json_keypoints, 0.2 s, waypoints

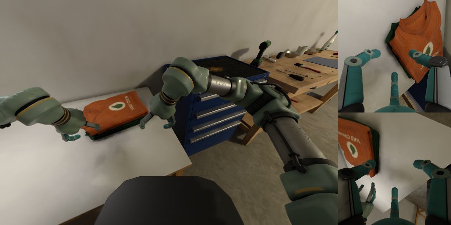R 439 64 983, 23 39 -89, -93 -19 -32, 93, tips 0 -55 147, 47 28 146, -47 28 147. L 432 363 941, 46 15 -88, 75 47 47, 71, tips 0 44 147, 38 -22 147, -38 -22 147. Base. Head 0 42. Camera 109 2 1324, 74 0 -67, 0 -100 0
{"right": {"points": [410.7, 17.8, 1090.3, 491.1, 75.0, 1001.6, 386.1, 53.8, 965.0], "thumb": [0.0, -54.8, 146.5], "index": [47.1, 27.6, 146.4], "middle": [-47.0, 27.5, 146.7]}, "left": {"points": [377.1, 344.5, 1046.4, 466.4, 383.9, 962.9, 398.0, 341.3, 919.8], "thumb": [0.0, 43.7, 146.9], "index": [37.8, -22.1, 146.7], "middle": [-37.7, -22.0, 146.9]}, "base": [0.0, 0.0, 0.000], "head": [0.003, 0.732]}

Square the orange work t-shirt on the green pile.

{"right": {"points": [404.6, 4.0, 1092.7, 486.2, 58.3, 1003.0, 379.1, 39.2, 967.1], "thumb": [0.0, -55.6, 146.5], "index": [47.5, 28.0, 146.3], "middle": [-47.4, 28.0, 146.7]}, "left": {"points": [357.1, 363.9, 1069.5, 447.5, 401.8, 984.7, 373.3, 355.6, 941.2], "thumb": [0.0, 46.3, 146.9], "index": [40.0, -23.6, 146.7], "middle": [-40.2, -23.1, 146.9]}}
